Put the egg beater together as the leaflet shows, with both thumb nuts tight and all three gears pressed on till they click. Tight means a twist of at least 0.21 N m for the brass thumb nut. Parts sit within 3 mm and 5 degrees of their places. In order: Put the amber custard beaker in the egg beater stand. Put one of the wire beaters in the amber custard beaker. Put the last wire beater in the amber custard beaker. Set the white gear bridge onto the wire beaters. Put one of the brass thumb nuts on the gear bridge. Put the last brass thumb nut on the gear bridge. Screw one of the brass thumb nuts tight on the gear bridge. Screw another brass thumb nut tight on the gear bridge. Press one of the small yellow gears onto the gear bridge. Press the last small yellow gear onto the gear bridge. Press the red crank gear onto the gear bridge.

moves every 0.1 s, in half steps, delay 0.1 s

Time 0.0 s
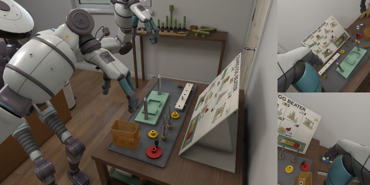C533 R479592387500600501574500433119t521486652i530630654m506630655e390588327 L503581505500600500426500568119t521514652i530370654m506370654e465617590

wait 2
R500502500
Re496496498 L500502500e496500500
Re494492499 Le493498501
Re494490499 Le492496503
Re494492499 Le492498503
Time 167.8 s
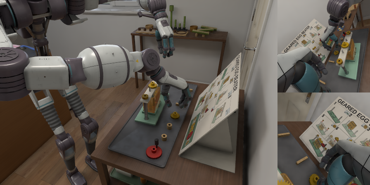C533 R535632428503600500600497497029t521533653i534583655m509583655e409557369 L530600498500600500459500591035t521470653i534414655m509414655e491532631

hold
hold
hold
hold
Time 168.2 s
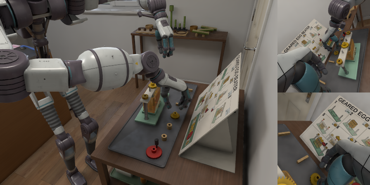C533 R534633428504600501600496497029t521533653i534583655m509583655e408558369 L530600498500600500459500591035t521470653i534414655m509414655e491532631

R502512501
R502524501
R499534502
R500536500t500502500i500497500m500498500
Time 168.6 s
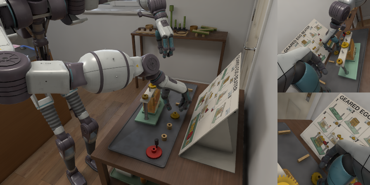C533 R535636428504600501600496497029t521533653i534583655m509583655e408560369 L530600498500600500459500591035t521470653i534414655m509414655e491532631

R500534500t500505500i500494500m500495500
R500528500t500505500m500495500
R500516500t500504499i500498499m500498499
Rt500501500i500499500m500499500
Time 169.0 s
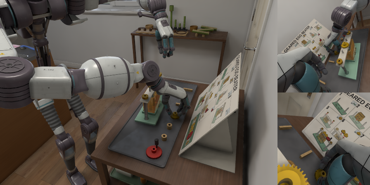C533 R535643428504600501600496497019t522538653i534577655m509578654e408565370 L530600498500600500459500591035t521470653i534414655m509414655e491532631

Rt500501500i500499500m500499500
Rt500504499i500496499m500497499
Rt500501500i500497500m500498500
Rt500503500i500495500m500496500
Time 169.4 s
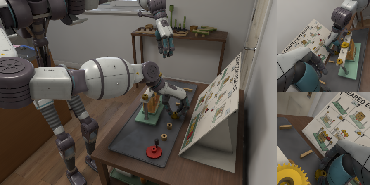C533 R535643428504600501600496497015t522540653i534575654m509577654e408565370 L530600498500600500459500591035t521470653i534414655m509414655e491532631

Rm500496501
Rt500503500i500495500m500495500
Rt499500500i500499500m500500499
Rt500505499i499498499m500499499
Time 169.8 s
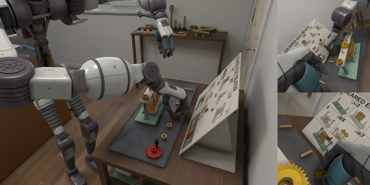C533 R535643428504600501600496497011t522541653i534571655m509573655e408565370 L530600498500600500459500591035t521470653i534414655m509414655e491532631

Rt501509497i499497498m500497498
Rt501512497i499495498m500495498
Rt501506498i500497499m500497499
Rt500506498i499496499m499496498
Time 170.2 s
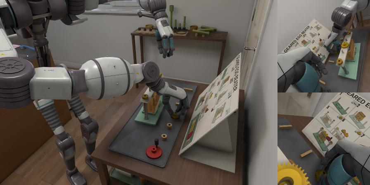C533 R535643428504600501600496497009t522543653i534571654m509574654e408565370 L530600498500600500459500591035t521470653i534414655m509414655e491532631

hold
hold
R500474500e500478496
R497446501e500462491
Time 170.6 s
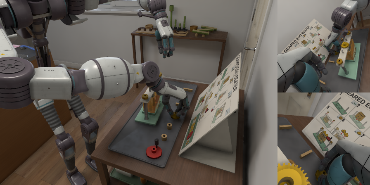C533 R535643428504600501600496497009t522543652i533571654m508573654e408565370 L530600498500600500459500591035t521470653i534414655m509414655e491532631

R493414501t500507498m500496499e496448485
R483406508e492446480
R476396509t500508498e486442478
R463402513t500509498i500496499e480444477
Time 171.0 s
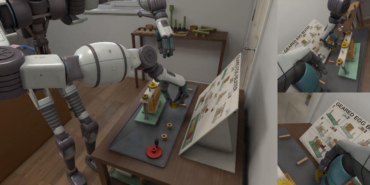C533 R532625429505600500600495497009t522543652i533571654m508573654e407555367 L530600498500600500459500591035t521470653i534414655m509414655e491532631

R445412518t500510497i499495498m500495498e470450475
R433422526e466454473
R420436529m500494498e460462472
R415454530e459474474
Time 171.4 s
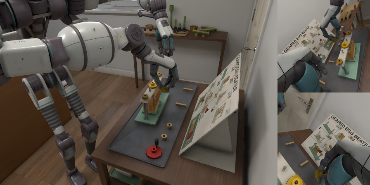C533 R520607433505600500600495497008t522543652i533571654m509573654e401545362 L530600498500600500459500591035t521470653i534414655m509414655e491532631

R429482524e467490482
R449512518e478506490
R475518510
hold
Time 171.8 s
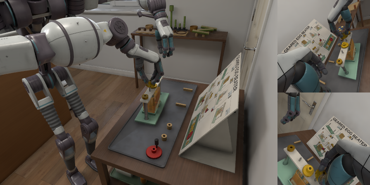C533 R507604437505600500600495497008t522543652i533570654m509573654e394542358 L530600498500600500459500591035t521470653i534414655m509414655e491532631

hold
hold
R500506500
R499512502498500499500
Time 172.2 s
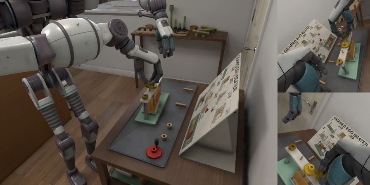C533 R507605438504600500600496497008t522543652i533570654m509573654e394543358 L530600498500600500459500591035t521470653i534414655m509414655e491532631

R500516500
R500514500
R500518500
R500522500
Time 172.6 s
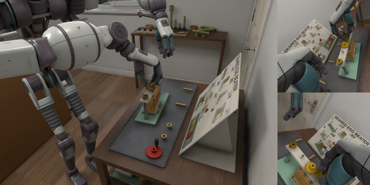C533 R507608438505600500600495497008t522543652i533570654m509573654e394545358 L530600498500600500459500591035t521470653i534414655m509414655e491532631

R500524500
R500522500t499509497i500496499
R500514500
hold
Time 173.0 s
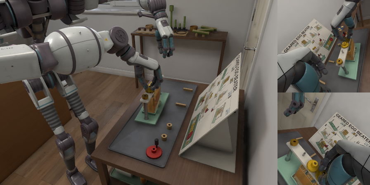C533 R507612438505600500600495497008t522543652i534570654m509573654e394548358 L530600498500600500459500591035t521470653i534414655m509414655e491532631

R498508499
hold
hold
R500514500
R500522500e502506501
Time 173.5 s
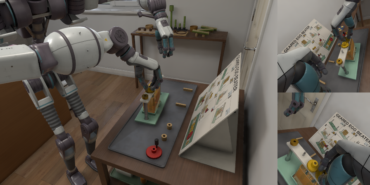C533 R507612438505600500600495497008t522543652i534570654m509573654e394548358 L530600498500600500459500591035t521470653i534414655m509414655e491532631

R498528499
R498534499t501510498i499496499
R499534497499500502500
hold
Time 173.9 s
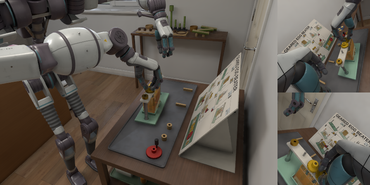C533 R507613438506600500600494497008t522542653i534569653m509572654e394548358 L530600499500600500459500591035t521470653i534414655m509414655e491532631

hold
hold
R499520497
R499508497
R499500497
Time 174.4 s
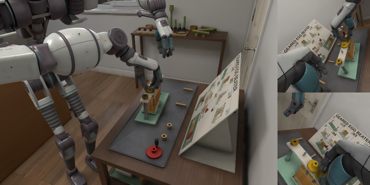C533 R507613438506600500600494497007t522543653i534569654m509572654e393548358 L530600499500600500459500591035t521470653i534414655m509414655e491532631

R501494498
R500492500
hold
hold
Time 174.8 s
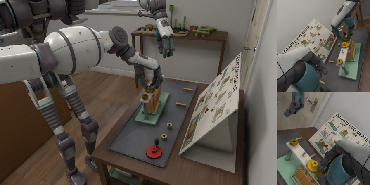C533 R507612438505600499600495497008t522543653i534570654m509572654e394548358 L530600498500600500459500591035t521470653i534414655m509414655e491532631

hold
R500506500
R500508500t500507498i499496499m500496499
R500506500t500502499i500499499m500499499
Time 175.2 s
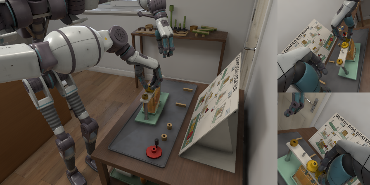C533 R507612438505600499600495497008t522543653i534570654m509572654e394548358 L530600498500600500459500591035t521470653i534414655m509414655e491532631

Rt500499500i500501500m500501500
hold
Ri500501500m500501500
Rt500499500i500501500m500501500
Rt500497500i500503500m500503500
Rt500492500i500510500m500508500
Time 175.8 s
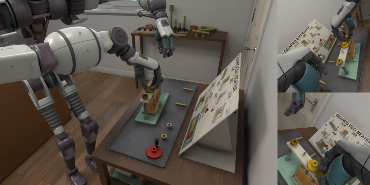C533 R507612438505600499600495497011t523541653i534572654m509574654e394548358 L530600498500600500459500591035t521470653i534414655m509414655e491532631

Rt499490500i500513500m500510500
Rt499493500i500509500
Rm500503500
hold
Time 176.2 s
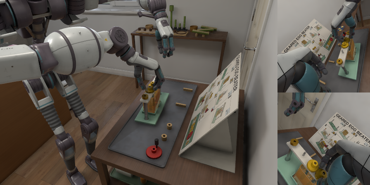C533 R507612438505600499600495497031t522532653i534584654m509584654e394548358 L530600498500600500459500591035t521470653i534414655m509414655e491532631

hold
hold
R500476500t500502500i500499500m500499500e501480498
R501454494500504500500t500504500i499499500e500464496
R501442470500514500500t500507499i499498500m500498499
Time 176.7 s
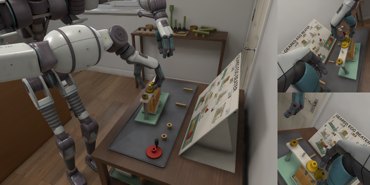C533 R507609438505600499600495497031t522532653i534584654m509584654e394547358 L530600498500600500459500591035t521470653i534414655m509414655e491532631

R500456440502522501500t500501500i499500500m501500500
R500484416502528501500t500498500m500499500
R499516404500530500500m500500501e465506486
R500534402500530500500i501500500e465512486
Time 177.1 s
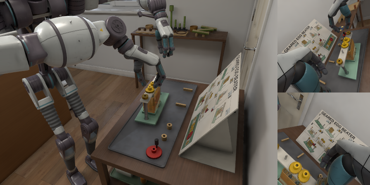C533 R507603424505600499598495480028t521534653i533583654m509583654e389542355 L530600498500600500459500591035t521470653i534414655m509414655e491532631

R500538402499528502500
R499540404499528502500
R499538404500528500500
R499538404500530500500e477516493
